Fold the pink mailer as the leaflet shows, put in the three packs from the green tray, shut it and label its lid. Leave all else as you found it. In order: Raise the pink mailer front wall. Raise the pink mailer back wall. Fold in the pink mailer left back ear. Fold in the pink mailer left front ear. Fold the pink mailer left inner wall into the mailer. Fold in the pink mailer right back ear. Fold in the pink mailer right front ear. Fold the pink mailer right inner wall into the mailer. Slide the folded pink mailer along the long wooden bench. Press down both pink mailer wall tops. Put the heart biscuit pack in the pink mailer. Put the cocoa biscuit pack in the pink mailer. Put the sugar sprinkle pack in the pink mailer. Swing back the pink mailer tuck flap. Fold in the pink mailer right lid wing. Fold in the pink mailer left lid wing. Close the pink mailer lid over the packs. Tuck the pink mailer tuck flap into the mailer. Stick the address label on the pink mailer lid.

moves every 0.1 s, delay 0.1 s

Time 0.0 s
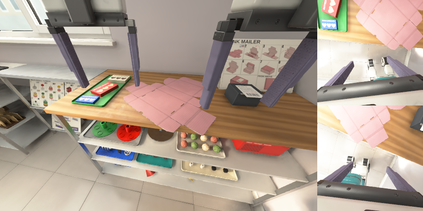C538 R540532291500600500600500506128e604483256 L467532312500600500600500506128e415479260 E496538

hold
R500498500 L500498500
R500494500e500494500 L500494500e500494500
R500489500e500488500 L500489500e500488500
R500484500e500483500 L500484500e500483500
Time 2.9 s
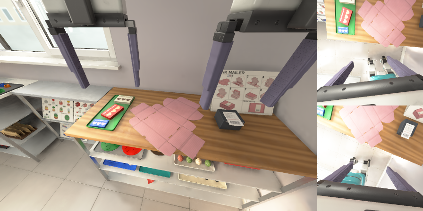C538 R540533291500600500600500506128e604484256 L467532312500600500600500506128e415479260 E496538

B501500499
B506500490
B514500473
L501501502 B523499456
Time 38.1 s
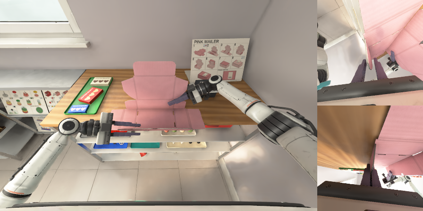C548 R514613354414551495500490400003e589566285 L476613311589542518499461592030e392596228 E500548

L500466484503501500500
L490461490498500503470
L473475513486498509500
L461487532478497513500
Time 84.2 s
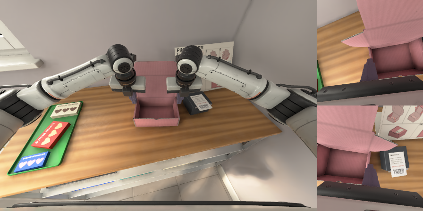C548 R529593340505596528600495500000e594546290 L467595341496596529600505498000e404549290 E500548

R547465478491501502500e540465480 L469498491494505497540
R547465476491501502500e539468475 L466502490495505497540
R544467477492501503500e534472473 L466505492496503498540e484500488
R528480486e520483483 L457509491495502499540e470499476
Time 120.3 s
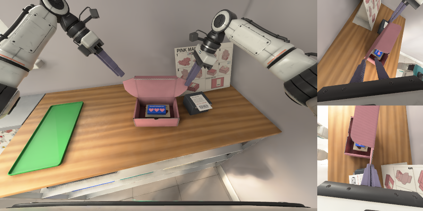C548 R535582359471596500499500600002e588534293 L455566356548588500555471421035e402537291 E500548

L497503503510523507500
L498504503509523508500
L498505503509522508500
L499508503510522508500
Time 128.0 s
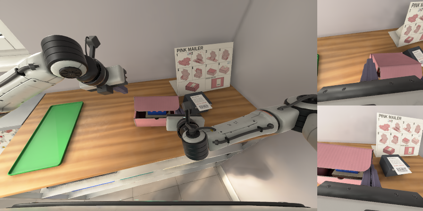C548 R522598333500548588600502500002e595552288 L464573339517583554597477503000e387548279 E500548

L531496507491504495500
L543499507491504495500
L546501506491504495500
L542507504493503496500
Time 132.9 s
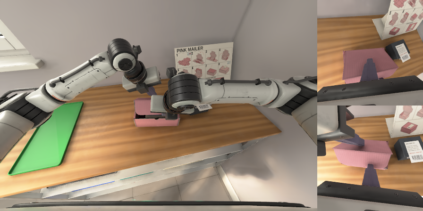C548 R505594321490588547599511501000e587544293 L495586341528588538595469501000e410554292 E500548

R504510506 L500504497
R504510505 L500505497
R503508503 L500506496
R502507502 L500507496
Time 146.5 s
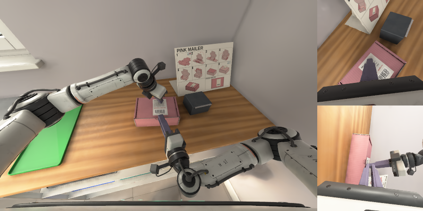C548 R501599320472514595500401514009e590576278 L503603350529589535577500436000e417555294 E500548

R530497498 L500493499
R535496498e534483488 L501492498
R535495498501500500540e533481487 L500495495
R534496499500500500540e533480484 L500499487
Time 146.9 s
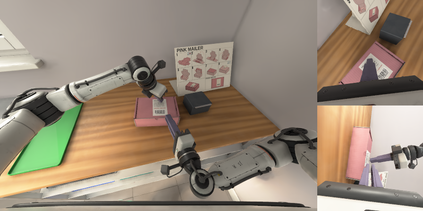C548 R513598319472514595500401514009e604569273 L503601349529589535577500436000e416554294 E500548

R532496499500500500540e530481482 L501501479
R520497498500501500540 L501503483
R507499499500501500540 L500504492
R500500501500500500522 L500507497
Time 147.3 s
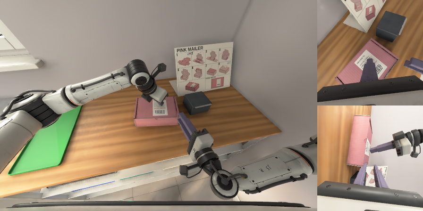C548 R524596319472514595500401514049e613564268 L503602342529589535577500436000e414555293 E500548

L500509498
L500506499
L500503499
R500501500 L500499499
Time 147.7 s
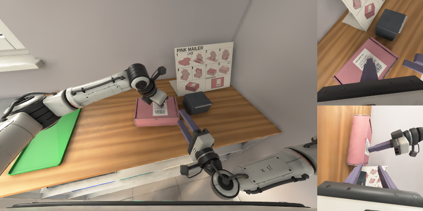C548 R524596319472514595500401514060e613564268 L503603342529589535577500436000e414556292 E500548

L500495498
L500493498
L500495496
L501497490
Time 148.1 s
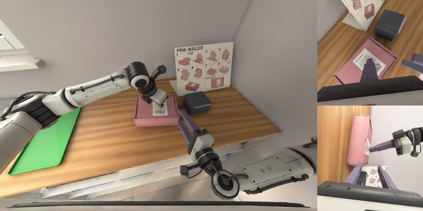C548 R524596319472514595500401514060e613564268 L503602341529589535577500436000e414555293 E500548

L501499483
L500501482
L500501486
L501502491
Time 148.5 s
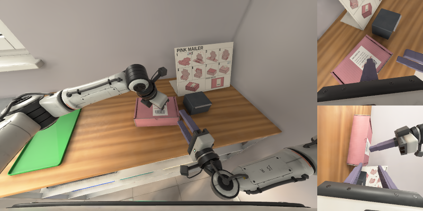C548 R524596319472514595500401514060e613564268 L503601334529589535577500436000e412556292 E500548

L501504495
L500507498
L500509499
hold
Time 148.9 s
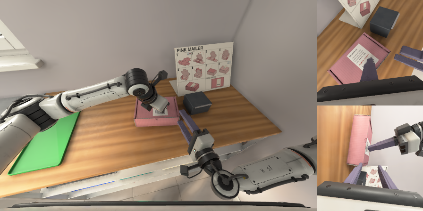C548 R524596319472514595500401514060e613564268 L504603332529589535577500436000e412558291 E500548

L500500500
L499487500
L495473500500500500540e496483504
L482469499500500500540
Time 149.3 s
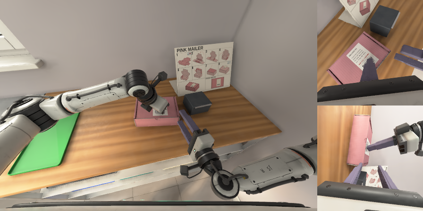C548 R524596319472514595500401514060e613564268 L503600332529589535577500436000e411554292 E500548

L468474498500500500540
L454478498500500500540
L445479498500500500540
L442479497499500500539
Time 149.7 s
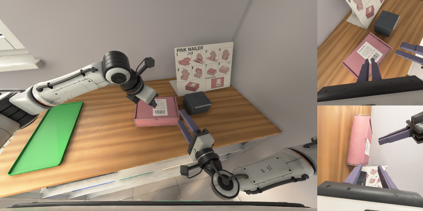C548 R524596319472514595500401514060e613564268 L487588331529589535577500436032e396549285 E500548

L446481497
L467488499
L489497500
hold
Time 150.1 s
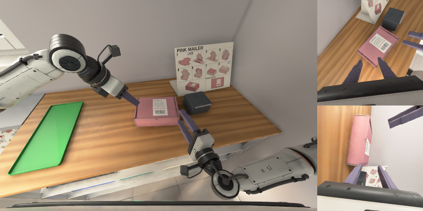C548 R524596319472514595500401514060e613564268 L469582331530589535577500436060e385546277 E500548

L500501500
B499500500
B490500500
B475500500
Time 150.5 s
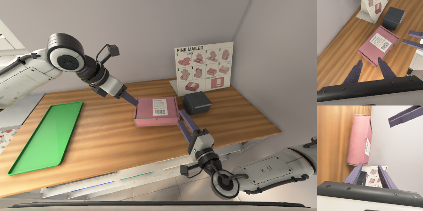C548 R524596318472514595500401514060e613564267 L469582330529589535577500436060e385546276 E500548

B461500500
B453500500
B454500500
B464500500
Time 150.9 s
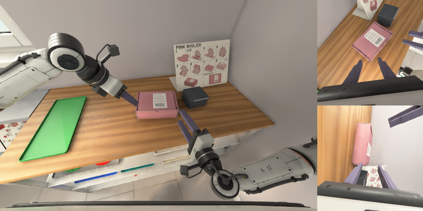C548 R524596319472514595500401514060e613564266 L469582331529589535577500436060e385546275 E500548

B480500500
hold
hold
L500501501500500500500
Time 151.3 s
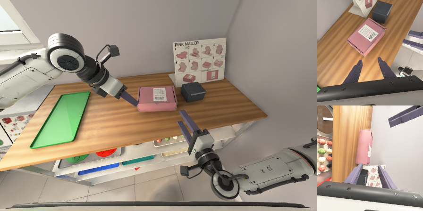C548 R524596319472514595500401514060e613564268 L469582330529589535577500436060e385546277 E500548

hold
hold
hold
hold
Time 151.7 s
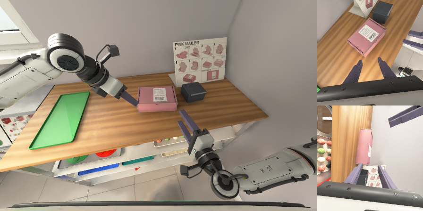C548 R524596319472514595500401514060e613564268 L469582330529589535577500436060e385546277 E500548

hold
hold
hold
hold
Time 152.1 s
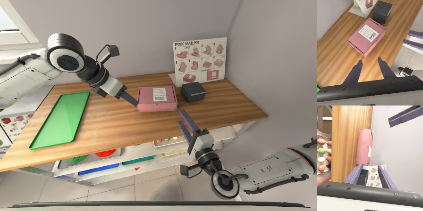C548 R524596319472514595500401514060e613564268 L469582330529589535577500436060e385546277 E500548

hold
hold
hold
hold
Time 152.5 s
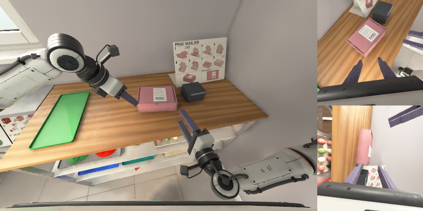C548 R524596319472514595500401514060e613564268 L469582330529589535577500436060e385546277 E500548

done
